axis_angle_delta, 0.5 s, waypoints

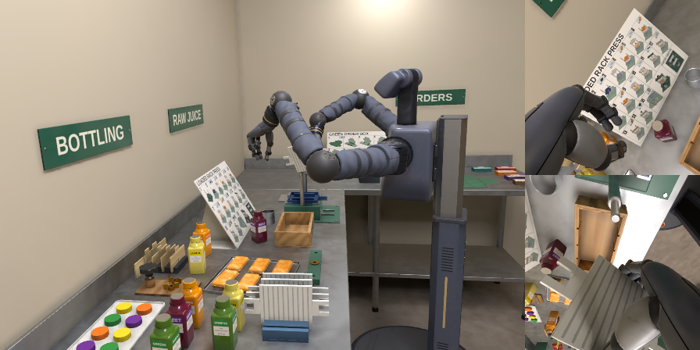R 439 83 1120, 11 98 -18, -27 -15 -95, 96, tips 15 -18 120, 21 112 120, 4 102 125, -12 108 120, -28 106 101. L 502 320 1168, 1 0 -100, -97 26 -1, 20, tips 15 -29 124, 24 -64 125, 6 -65 125, -10 -40 66, -21 -39 60. Base. Camera -156 1631 1414, 44 -87 -21, -90 -44 -5

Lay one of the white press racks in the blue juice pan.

right position: 0.3 -0.9 0.2; rotation: -0.52 0.00 0.86 24.7; gripper: 9.5; thumb: -0.3 0.9 0.2; index: 0.1 -0.7 0.3; middle: 0.0 -0.7 0.2; ring: 0.0 -0.3 0.1; little: -0.1 0.0 0.0
left position: 0.0 0.0 0.0; rotation: -0.16 0.77 -0.62 0.2; gripper: 2.0; thumb: 0.0 0.1 0.0; index: 0.1 0.0 0.0; middle: 0.0 0.0 0.0; ring: 0.0 0.0 0.0; little: 0.1 0.0 -0.1
base: 0.0 0.0 0.0
